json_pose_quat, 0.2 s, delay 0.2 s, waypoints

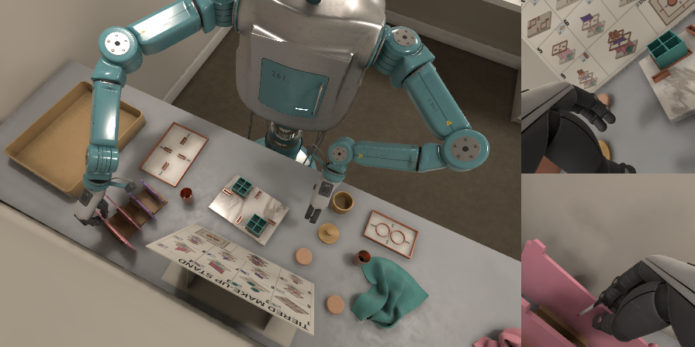R 654 -399 100, 0 0 -100, 93 -37 0, 0, tips 15 41 124, 23 55 125, 6 54 125. L 399 180 74, 0 0 -100, -100 0 0, 56, tips 15 -11 125, 24 -82 126, 6 -82 125. Base. Camera 798 84 1009, -43 -9 -90, -32 95 6
{"right": {"position": [0.654, -0.399, 0.100], "rotation": [0.001, -0.829, -0.559, -0.001], "gripper": 0.000, "thumb": [0.015, 0.041, 0.124], "index": [0.023, 0.055, 0.125], "middle": [0.006, 0.054, 0.125]}, "left": {"position": [0.399, 0.180, 0.074], "rotation": [0.002, 0.706, -0.708, -0.002], "gripper": 0.056, "thumb": [0.015, -0.011, 0.125], "index": [0.024, -0.082, 0.126], "middle": [0.006, -0.082, 0.125]}, "base": [0.000, 0.000, 0.000]}

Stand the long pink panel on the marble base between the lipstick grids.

{"right": {"position": [0.653, -0.398, 0.142], "rotation": [-0.001, -0.828, -0.561, -0.001], "thumb": [0.017, 0.056, 0.118], "index": [0.022, 0.047, 0.123], "middle": [0.005, 0.046, 0.121]}, "left": {"position": [0.400, 0.179, 0.074], "rotation": [0.001, 0.701, -0.713, -0.001], "index": [0.024, -0.083, 0.126], "middle": [0.006, -0.083, 0.126]}, "base": [0.000, 0.001, 0.000]}
